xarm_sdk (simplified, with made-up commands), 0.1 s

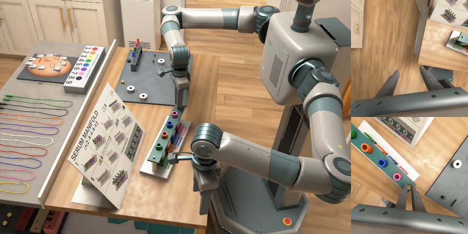R 499 -76 130, 0 0 -100, 11 -99 0, 14. L 555 520 276, 0 0 -100, 0 -100 0, 71. Base. Camera 754 1086 1181, -15 -71 -69, -98 19 2
right.set_servo_cartesian([498.8, -76.3, 130.5, 180.0, 0.2, 6.3])
right.set_gripper_position(95)
left.set_servo_cartesian([554.6, 519.6, 276.3, 179.9, 0.1, 0.0])
left.set_gripper_position(469)
base.move(0.0, 0.0, 0.0)

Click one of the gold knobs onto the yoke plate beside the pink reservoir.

right.set_servo_cartesian([498.3, -75.6, 133.5, 180.2, 0.2, 6.4])
right.set_gripper_position(186)
left.set_servo_cartesian([554.2, 519.7, 276.8, 179.9, 0.1, 0.0])
base.move(0.1, 0.0, 0.0)
